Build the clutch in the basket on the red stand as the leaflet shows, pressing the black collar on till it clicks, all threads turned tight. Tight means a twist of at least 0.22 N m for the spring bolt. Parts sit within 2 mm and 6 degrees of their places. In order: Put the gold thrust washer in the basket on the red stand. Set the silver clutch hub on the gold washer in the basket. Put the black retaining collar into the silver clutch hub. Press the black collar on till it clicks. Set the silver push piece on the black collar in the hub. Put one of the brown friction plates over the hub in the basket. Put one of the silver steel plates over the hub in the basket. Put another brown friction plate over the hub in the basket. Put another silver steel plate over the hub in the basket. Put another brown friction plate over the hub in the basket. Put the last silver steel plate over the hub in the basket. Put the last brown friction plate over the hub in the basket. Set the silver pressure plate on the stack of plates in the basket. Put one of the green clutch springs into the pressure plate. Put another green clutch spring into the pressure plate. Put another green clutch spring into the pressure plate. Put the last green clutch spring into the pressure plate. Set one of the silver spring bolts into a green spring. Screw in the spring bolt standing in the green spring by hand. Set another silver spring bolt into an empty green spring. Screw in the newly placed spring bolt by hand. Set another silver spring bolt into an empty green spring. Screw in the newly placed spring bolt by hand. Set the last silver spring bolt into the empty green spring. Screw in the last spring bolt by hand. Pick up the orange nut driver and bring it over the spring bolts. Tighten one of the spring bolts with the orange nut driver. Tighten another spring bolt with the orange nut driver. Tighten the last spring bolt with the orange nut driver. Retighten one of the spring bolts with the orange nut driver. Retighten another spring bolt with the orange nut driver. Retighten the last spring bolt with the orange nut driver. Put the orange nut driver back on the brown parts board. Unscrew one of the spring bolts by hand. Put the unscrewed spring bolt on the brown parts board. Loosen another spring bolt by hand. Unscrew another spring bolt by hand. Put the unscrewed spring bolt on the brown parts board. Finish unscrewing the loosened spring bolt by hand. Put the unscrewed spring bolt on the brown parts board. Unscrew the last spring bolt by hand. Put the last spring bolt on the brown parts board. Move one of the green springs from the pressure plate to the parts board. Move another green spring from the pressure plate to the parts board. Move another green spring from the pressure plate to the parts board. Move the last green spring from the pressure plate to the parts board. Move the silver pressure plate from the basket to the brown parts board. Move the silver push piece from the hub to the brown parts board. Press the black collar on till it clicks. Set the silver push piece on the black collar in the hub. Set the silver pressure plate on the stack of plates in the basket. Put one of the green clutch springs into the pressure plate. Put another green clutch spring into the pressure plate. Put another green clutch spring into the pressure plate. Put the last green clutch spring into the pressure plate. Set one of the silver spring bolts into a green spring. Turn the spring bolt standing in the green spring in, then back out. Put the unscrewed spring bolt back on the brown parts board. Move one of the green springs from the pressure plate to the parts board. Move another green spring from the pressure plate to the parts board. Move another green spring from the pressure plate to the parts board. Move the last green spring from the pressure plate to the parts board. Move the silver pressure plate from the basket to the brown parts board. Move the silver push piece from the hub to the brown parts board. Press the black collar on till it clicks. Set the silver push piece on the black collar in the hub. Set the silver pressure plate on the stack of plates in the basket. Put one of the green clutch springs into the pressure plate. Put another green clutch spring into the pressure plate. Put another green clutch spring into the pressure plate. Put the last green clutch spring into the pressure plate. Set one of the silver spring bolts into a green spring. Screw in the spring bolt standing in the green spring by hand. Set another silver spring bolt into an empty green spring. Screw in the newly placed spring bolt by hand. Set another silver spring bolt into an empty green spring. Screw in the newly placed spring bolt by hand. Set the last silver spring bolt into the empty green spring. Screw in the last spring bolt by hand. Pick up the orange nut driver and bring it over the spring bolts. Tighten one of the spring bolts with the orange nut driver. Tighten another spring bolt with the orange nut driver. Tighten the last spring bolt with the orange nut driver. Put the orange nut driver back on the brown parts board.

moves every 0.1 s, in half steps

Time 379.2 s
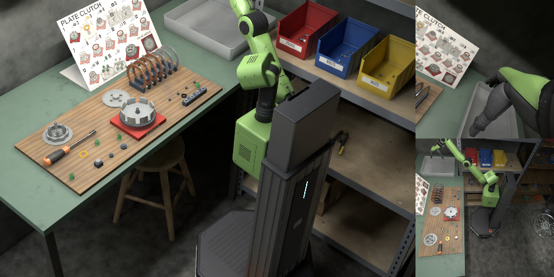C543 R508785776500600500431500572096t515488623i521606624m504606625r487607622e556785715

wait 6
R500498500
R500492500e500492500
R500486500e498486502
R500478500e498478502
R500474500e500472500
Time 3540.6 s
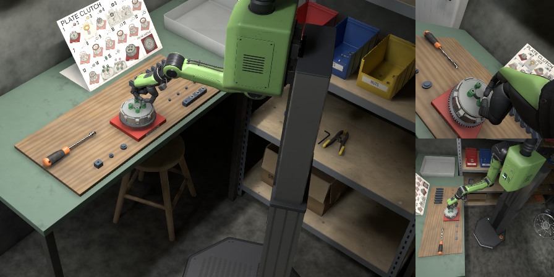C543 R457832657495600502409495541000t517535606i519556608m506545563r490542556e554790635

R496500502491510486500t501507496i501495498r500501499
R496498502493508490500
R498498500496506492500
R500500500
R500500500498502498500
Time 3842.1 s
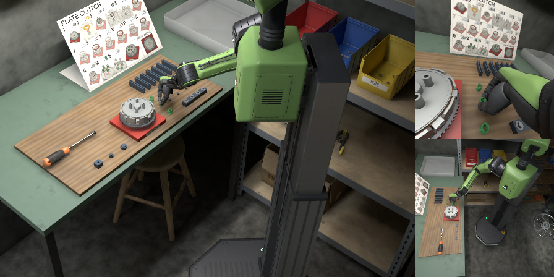C543 R471849680473596490465500594004t516533624i516560626m506545563r490543556e563788682

R500508500500492500500
R498508500500492502500
R498508500500494502500
R500508500500494500500
R500508500500494500500
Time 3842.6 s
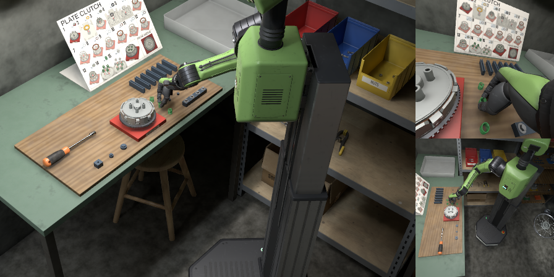C543 R471851680473596488459500591004t516533624i516560626m506545563r490543556e564787682

hold
R500504500
R500502498500498500500t500508498i502491497
hold
R500502500
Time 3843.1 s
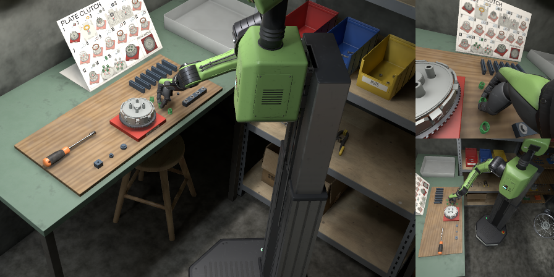C543 R471852680473595487458500591004t515533624i516559626m506545563r490543556e564787682

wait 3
Rt500504499i500496499
Rt500499500i500499500
Rt500498500i500501500
Rt500497500i500503500
R500500500t500497500i500504500
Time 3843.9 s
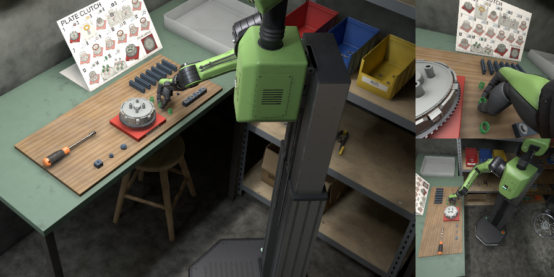C543 R471852680473595487458500591007t515530625i516561626m506545563r490543556e564787682

Rt500496500i499506500m500500502r500499502
Rt500497500m500499505r500498506
Rt500499500m500499504r500497507
Rm500499507r500498506
Rr500499504
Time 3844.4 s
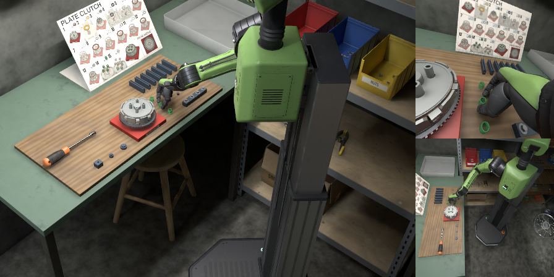C543 R471852680473595487458500591013t515527625i516567626m506543568r490540563e564787682

R500496500500498500500m500500505
R500490500502494502500
R500484500504488502500m500501502r500500501
R500478500504482504500
R498470496508480502500t500494500i499505500
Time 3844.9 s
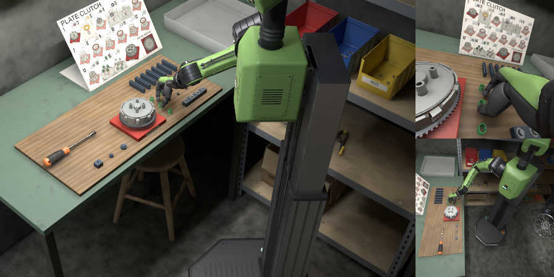C543 R471849680473595487451497587013t515527625i516567626m506544574r490540566e564782686

R491460488512480499500
R483454475518482493500
R470448462523484487500
R457444448525484481500
R445444443523482477500
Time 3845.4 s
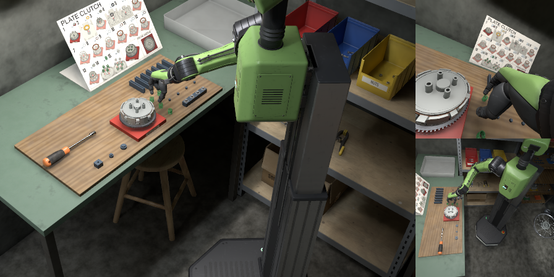C543 R465837674482598500437489577021t515521625i515572626m506544574r490540566e559788683

R441450439515480473500
R440456437508478471500
R453468445503480476500
R468482460499486484500
R485492477497492490500
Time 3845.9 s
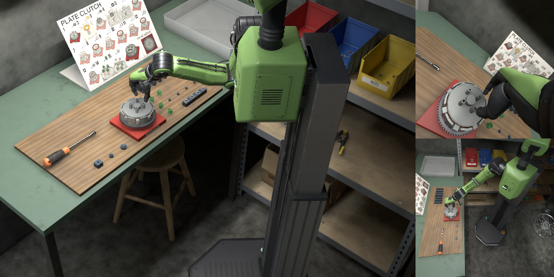C543 R453828660502600505424498565021t515521625i515572626m506544574r490540566e538805663

R495498490
hold
hold
hold
hold
R494508496498500504500
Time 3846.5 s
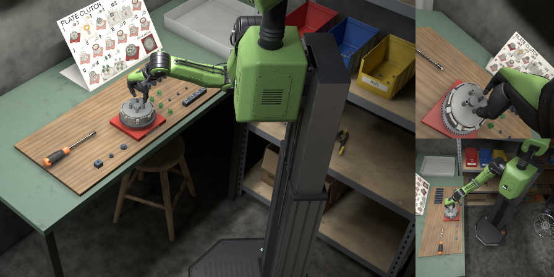C543 R453827659504600504423500564021t515521625i515572626m506544574r490540566e536806661

R489516491494500506500
R491522490494500506500
R494522492494500504500
R498520496
R500518500498500502500
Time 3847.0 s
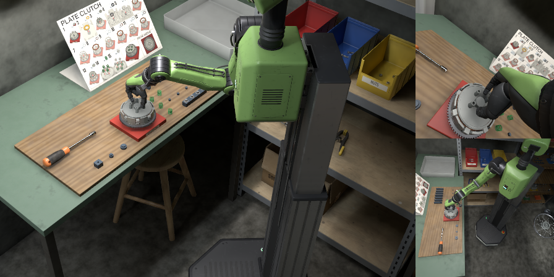C543 R451832657500600500423500564021t515521625i515572626m506544574r490540566e538807659

R500516502498500502500
R500514500
R500508498
hold
hold
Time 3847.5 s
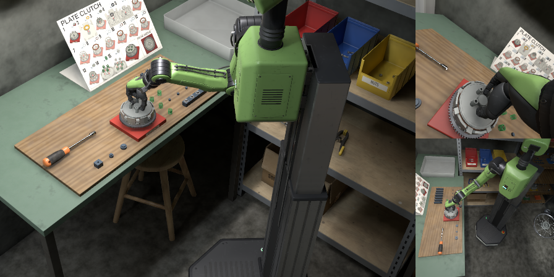C543 R451835657499600499423500564021t515521625i515572626m506544574r490540566e540807659

R500500500t500506500i500494500
Rt500507500i500493500
Rt500507500i500493500
Rt500506500i501492500
Rt500502499i500496499
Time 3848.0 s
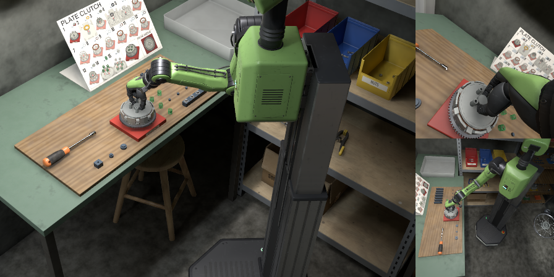C543 R451835657499600499423500564013t515527625i515565627m506544574r490540566e540807659

Rt501509498i502490497m500500499r500500499
Rt502516495i503483494m500500497r500500497
Rt502522493i503479492
Ri503480493m500500497r500500497
Rm500500497r500500497
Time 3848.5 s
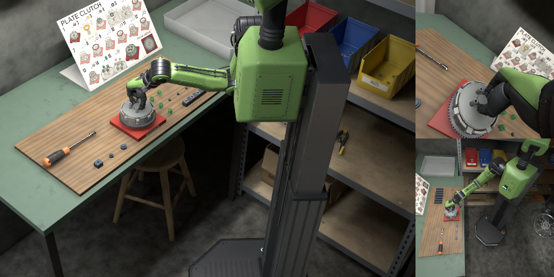C543 R451835657499600499423500564011t515528624i515563625m506544571r490540562e540807659

Rm500500497
Rm500500497r500500497
hold
Rm500500497r500501497
hold
hold
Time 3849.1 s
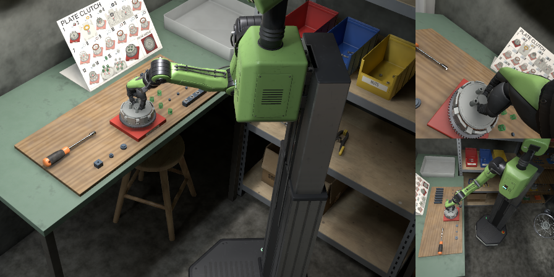C543 R451835657499600499423500564011t515528624i515564625m507544566r490541558e540807659

R500498500m500500497r500501499
R500494498
R500492498
R500490498m500501499r500501499
R500490500
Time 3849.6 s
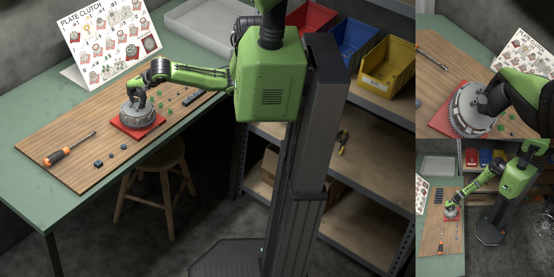C543 R451834657499600499423500564011t515528624i515564625m507545563r490542556e540807659

R498492500
R498494500500500498500
hold
R500498498500500500500
hold
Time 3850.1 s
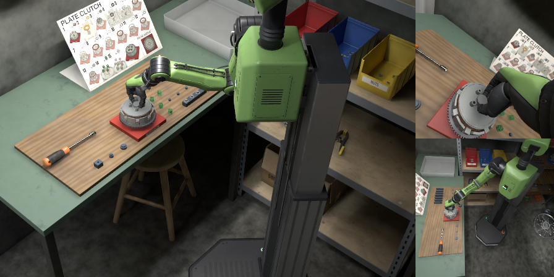C543 R450833657500600500423500564011t515528624i515564626m507545562r490543556e539807659

hold
hold
R500494500
R502490500502500498500
R502488500
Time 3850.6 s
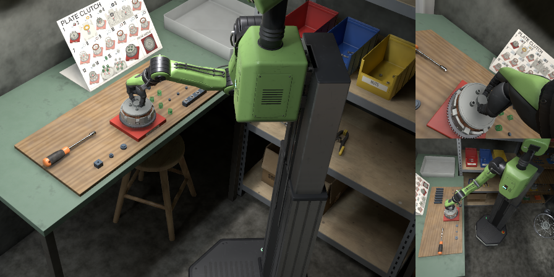C543 R451832657500600500423500564011t515528624i515564626m507545562r490543556e538807659

R500488500
R500486500
R500484500502500498500
R500484498
R500486498
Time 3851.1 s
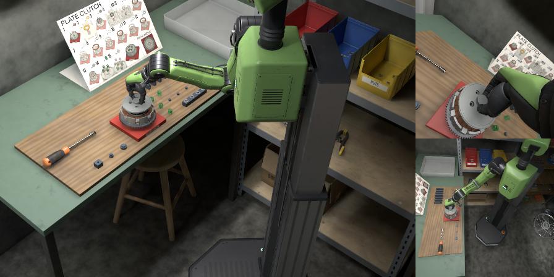C543 R451828657501600502423500564011t515528624i515564626m507545562r490543556e536807659

R500488498
R500488500502500500500
hold
hold
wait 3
R494492502
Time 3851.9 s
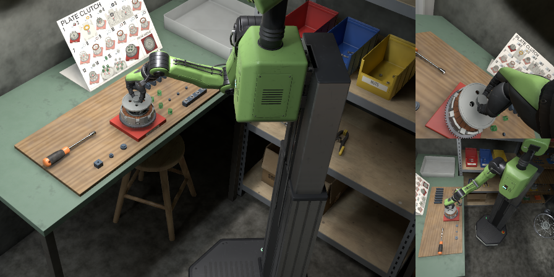C543 R451827657501600502423500564011t515528624i515564626m507545562r490543556e535807660

R486484509502504500500
R467484524502508504500
R448492539502510508500
R435504554501512510500
R431512564501514510500
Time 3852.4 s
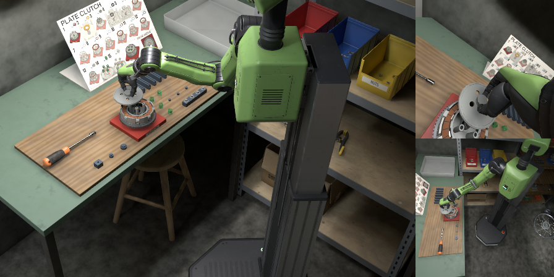C543 R441825664497600503428496569011t515528624i515564626m507545562r490543556e528804662

R436526568500514508500
R444540569498514506500
R458558566496514502500
R469568562496514498500
R481572551496512496500
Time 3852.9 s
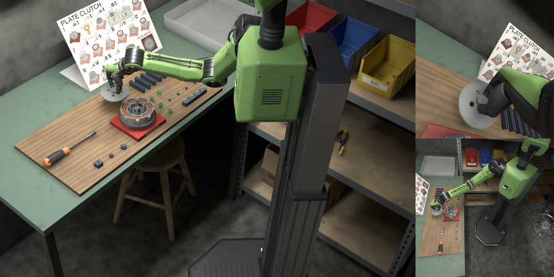C543 R427837681495600502437496578011t515528624i515564626m507545562r490543556e519801663

R488570541496510496500
R496554528496508498500
R499534518
R500514508500502500500
hold
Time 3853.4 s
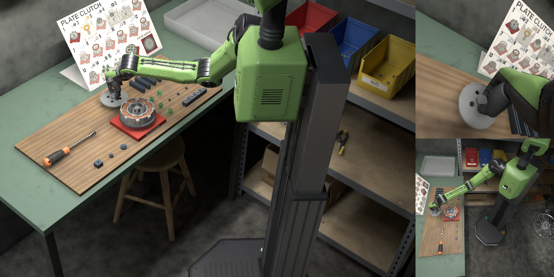C543 R426849688498600499442500581011t515528624i515564626m507545562r490543556e516801661

R502498500
hold
hold
hold
R500506500
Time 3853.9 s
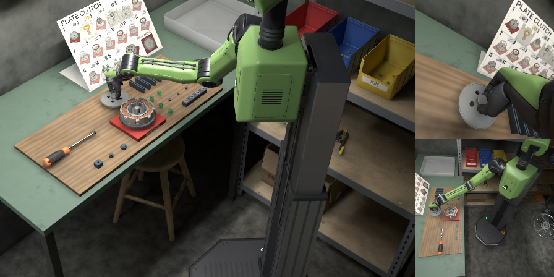C543 R426849688498600499442500581011t515528624i515564626m507545562r490543556e516801661

R500514498500498500500
R498516498
R500512498500498500500
R500508500500498500500
R500506498
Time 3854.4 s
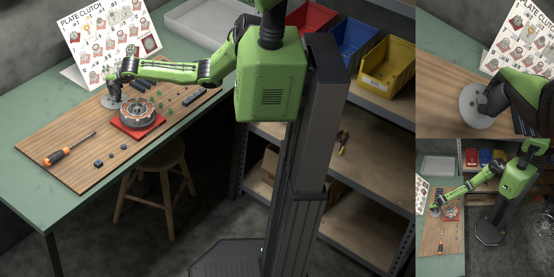C543 R426853688498600498440500580011t515528624i515564625m507545562r490543556e516801661

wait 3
Rt503521493
hold
hold
R500502500t501511497i501490497
Rt499500500i500499500
Rt500499500i500502500
Rt500498500i500503500
Rt500497500i500504500
Rt500494500i500507500m500500502r500499502
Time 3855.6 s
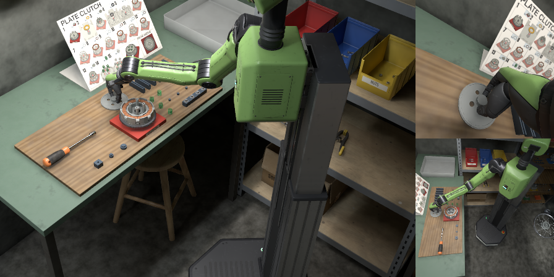C543 R426853688498600498440500580016t515525624i515567625m507545563r490543556e516801661

Rt500495500i500508500m500499506r500499505
Rt500498500i500507500r500497506
Ri500505500m500500506r500498506
Rm500500505r500499505
Rm500499505
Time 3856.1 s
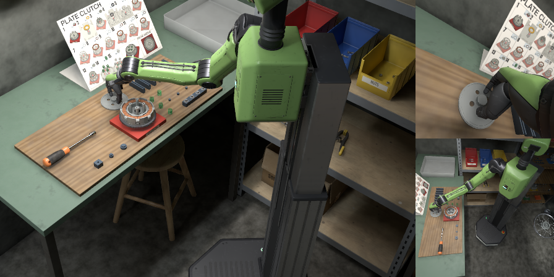C543 R426853688498600498440500580023t515521624i515574625m507544571r490540565e516801661

Rt500502500
R500494500t501508499i501493499m500499501
R500482500500504500500t501515497i501486498m500500497r500500497
R502466498t502520495i502481496
R505452490502504500500t501516495i501485496m500500497r500500497
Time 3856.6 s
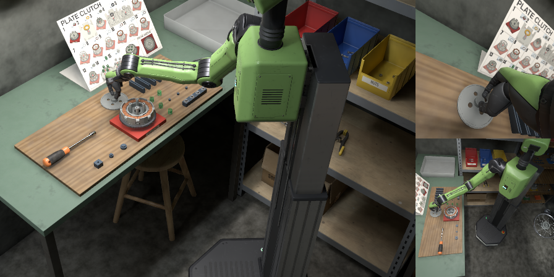C543 R426848687498600499442500581000t516538621i517559622m507543571r490540563e516801661

R517442473502500498500t501511497i501490497m500500497r500500497
R529438454504494498500i501494499m500500497
R541438438506486498500t498485505i498511504m499501503r500500505
R546442429506482498500i498512504m499502504
R550450425504480496500
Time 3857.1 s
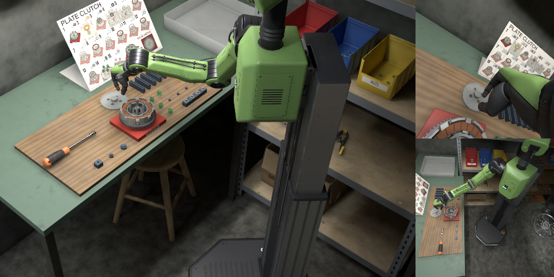C543 R435833674499600503434497575009t515530624i516564625m506545572r490540566e523802663

R554462423502478496500t500495501m500500502
R560476431502480494500
R565488442502484494500
R560496459500488494500m500499501
R544502471500492494500
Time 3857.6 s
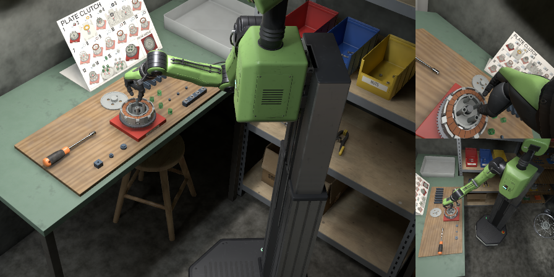C543 R450828660502600504424499565013t515527625i515566625m506544574r490540566e534806662

R523502485
R508502492500498498500
hold
R500502498
hold
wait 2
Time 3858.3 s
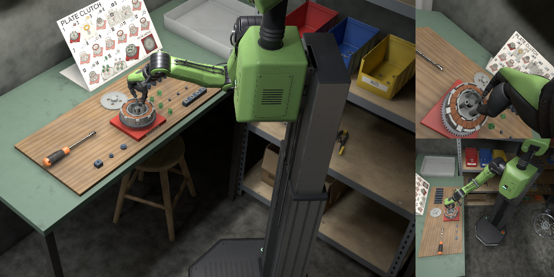C543 R452828659503600504423500564012t515527625i515566625m506544574r490540566e537806661

R496504496498502502500
R491508490494504504500
R491516490492504506500
R494520492494502506500
R498522496496500504500
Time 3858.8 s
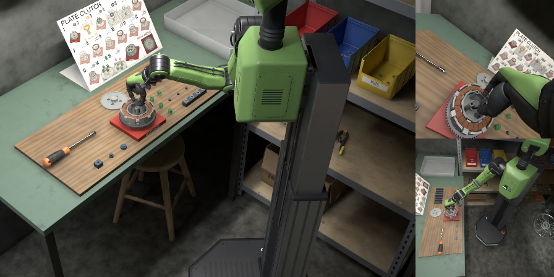C543 R451831657500600500425500566012t515527625i515566625m506544574r490540566e538807660

R500522498496500502500
R502522500
R500522500498500502500
R500520500498500504500
R502518500
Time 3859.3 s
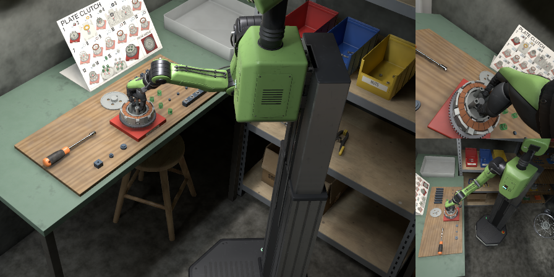C543 R451837657498600497425500566012t515527625i515566625m506544574r490540566e541807659

R502512500498500502500
hold
hold
hold
hold
R498498500
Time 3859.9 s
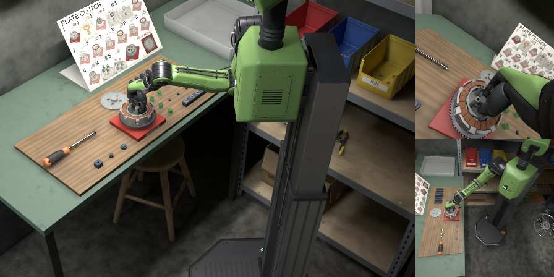C543 R451838657497600497425500566012t515527625i515566625m506544574r490540566e542808659

Rt500505500i500496500
Rt500506500i500495500
Ri500495500
Rt500500499i500495500
Rt500500499i500495500
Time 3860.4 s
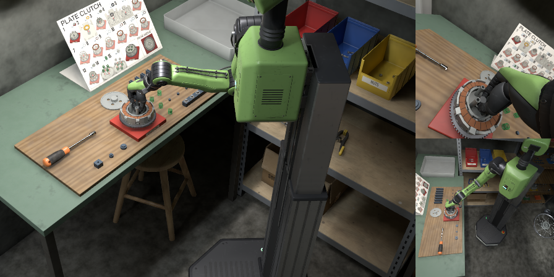C543 R451838657497600497425500566007t515530625i515561626m506544574r490540566e542808659

Rt500504499i500497499r500500499
Rt501509498i501496498m500500498r500500497
Rm500500497
Ri501496499m500500497r500500497
Rt501506499m500500497r500500497
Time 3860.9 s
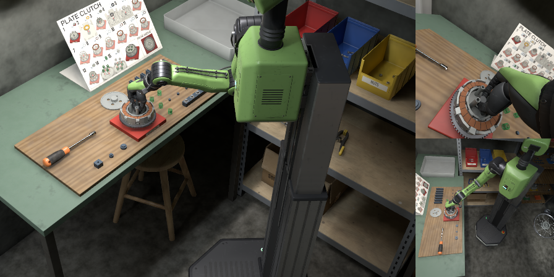C543 R451838657497600497425500566005t515532624i516561626m506544571r490540563e542808659

Ri501495499m500500497
hold
Ri500495498m500500497r500501498
hold
hold
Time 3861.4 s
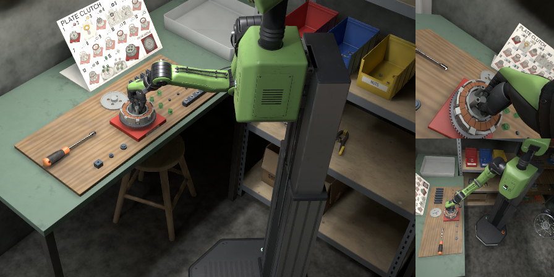C543 R451838657497600497425500566006t515531625i516560625m506544567r490541560e542808659

R500496500500502500500
R500490500
R498486500500502500500
R498484500500504500500
R500484500
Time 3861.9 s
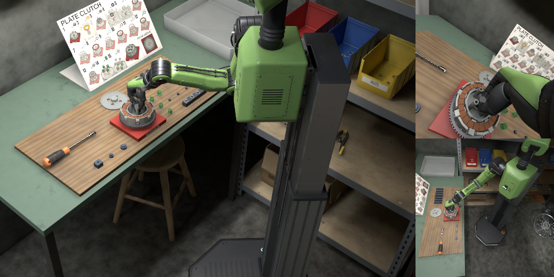C543 R450835657496600496426500568006t515532625i516560625m506544567r490541560e540807659

R500482500500504500500
R500476500500504498500
R500470500500506500500
R500470500500506500500
R502474500500506500500
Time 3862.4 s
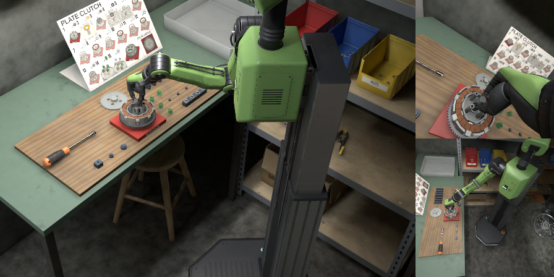C543 R450829657496600497430500571005t515532625i516560625m506544567r490541560e537807660

R502482500
hold
hold
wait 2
R508496506500504500500
R519494511502508500500
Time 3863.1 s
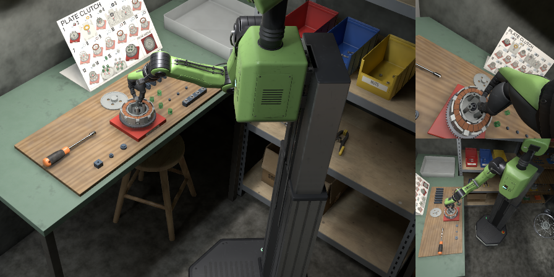C543 R452827658496600497432499573005t515532625i516560625m506544567r490541560e537806661

R539498522504512502500
R556506529504516502500
R570522534502520502500
R576538534500522500500
R578550534498524498500
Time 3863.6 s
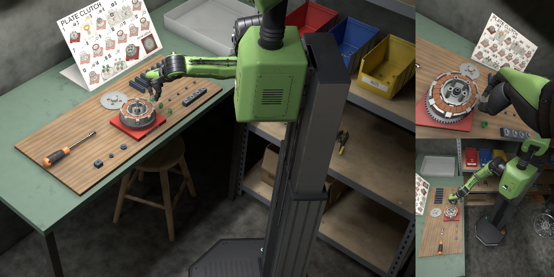C543 R467832666495600500444498583005t515532625i516560625m506544567r490541560e550800671

R574552532498524498500
R566550532498522498500
R556544529498520498500
R539534522498514498500
R525522515500510500500
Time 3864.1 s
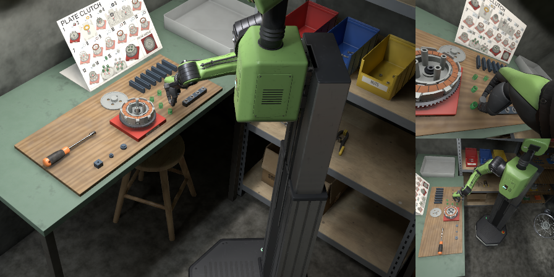C543 R482843673496600498459500591005t515532625i516560625m506544567r490541560e563792678

R512510507500504500500
hold
hold
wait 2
R498502498500496500500
R496504496500494500500
